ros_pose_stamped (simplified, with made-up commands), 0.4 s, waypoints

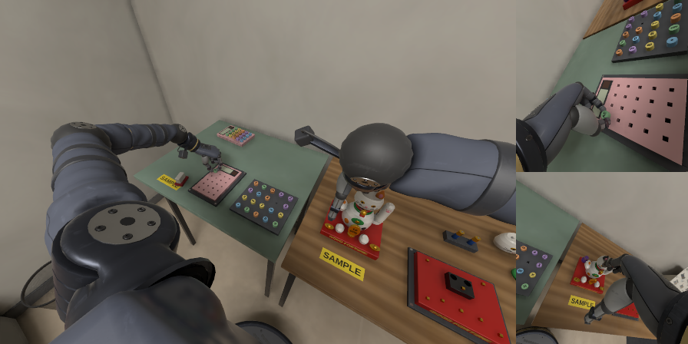R 433 85 270, 0 0 -100, 100 0 0, 96, tips 15 -12 123, 21 106 124, 4 106 125, -13 107 122, -28 104 102. L 429 606 37, 2 -1 -100, -83 55 -3, 5, tips 15 -33 124, 16 -60 125, 7 -45 63, -10 -43 56, -22 -42 51. Base. Camera 111 56 601, 53 49 -69, 67 -74 0
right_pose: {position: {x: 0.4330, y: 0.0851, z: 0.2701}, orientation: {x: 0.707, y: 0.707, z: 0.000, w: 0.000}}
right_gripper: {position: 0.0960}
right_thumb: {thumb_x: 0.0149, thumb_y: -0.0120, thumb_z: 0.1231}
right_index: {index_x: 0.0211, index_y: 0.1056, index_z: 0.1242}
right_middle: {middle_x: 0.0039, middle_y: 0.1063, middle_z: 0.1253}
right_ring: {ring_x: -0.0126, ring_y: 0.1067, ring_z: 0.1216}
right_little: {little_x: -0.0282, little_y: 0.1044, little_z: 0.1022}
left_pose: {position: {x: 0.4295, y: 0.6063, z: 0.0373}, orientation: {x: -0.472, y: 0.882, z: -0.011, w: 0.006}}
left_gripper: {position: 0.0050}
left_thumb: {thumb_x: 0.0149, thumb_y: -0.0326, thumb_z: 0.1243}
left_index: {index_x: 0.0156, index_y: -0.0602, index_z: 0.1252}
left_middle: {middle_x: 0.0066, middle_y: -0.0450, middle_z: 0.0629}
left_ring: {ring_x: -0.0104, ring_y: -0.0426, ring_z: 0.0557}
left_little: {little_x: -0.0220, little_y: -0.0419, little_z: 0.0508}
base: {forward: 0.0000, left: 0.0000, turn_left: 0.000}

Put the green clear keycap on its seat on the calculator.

right_pose: {position: {x: 0.4328, y: 0.0848, z: 0.2704}, orientation: {x: 0.707, y: 0.707, z: 0.000, w: 0.000}}
left_pose: {position: {x: 0.4289, y: 0.6058, z: 0.0360}, orientation: {x: -0.472, y: 0.882, z: -0.012, w: 0.006}}
left_gripper: {position: 0.0059}
left_thumb: {thumb_x: 0.0150, thumb_y: -0.0309, thumb_z: 0.1243}
left_index: {index_x: 0.0158, index_y: -0.0619, index_z: 0.1253}
left_middle: {middle_x: 0.0066, middle_y: -0.0450, middle_z: 0.0630}
left_ring: {ring_x: -0.0106, ring_y: -0.0428, ring_z: 0.0554}
left_little: {little_x: -0.0213, little_y: -0.0410, little_z: 0.0514}
